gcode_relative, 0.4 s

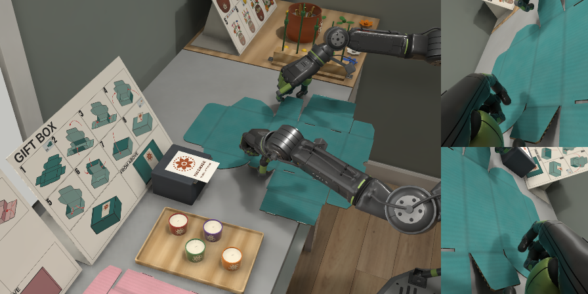R 656 -159 43, 23 2 -97, 55 82 15, 33, tips 14 13 108, 16 78 108, 6 43 74, -10 40 66, -22 39 60. L 653 136 44, 26 -4 -97, -54 82 -18, 32, tips 14 -14 107, 16 -79 108, 6 -43 74, -10 -40 66, -21 -39 59. Base. Camera 364 1099 948, 29 -70 -65, -92 -39 1

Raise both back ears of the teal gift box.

T1 G91 G1 X2.8 Y46.0 Z17.4 A1.1 B-0.5 C-6.3 S28.8
T1 M100 (thumb) 1.2 0.8 -1.3
T2 G91 G1 X2.1 Y-47.1 Z17.3 A-1.4 B0.0 C6.3 S29.6
T2 M100 (thumb) 2.6 -0.3 -0.5
